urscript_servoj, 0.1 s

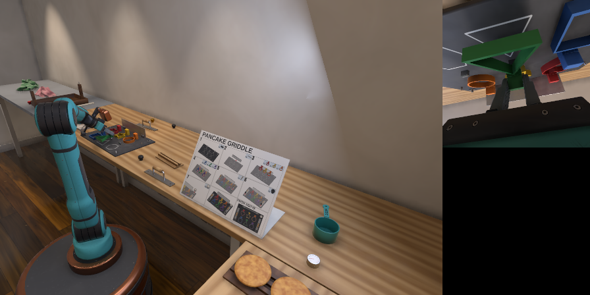R joints -57 -14 125 -50 56 87, 450 345 56, 72 -6 -69, 8 100 0, 25. Base. Camera -375 -1085 695, 74 52 -43, 58 -81 3
servoj([-1.0018, -0.2505, 2.1891, -0.8805, 0.9738, 1.5199])
rq_move(197)
set_base([0.000, 0.000, 0.0000])

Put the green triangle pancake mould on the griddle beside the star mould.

servoj([-1.0027, -0.2490, 2.2036, -0.8961, 0.9598, 1.5440])
rq_move(219)
set_base([0.000, 0.000, 0.0001])
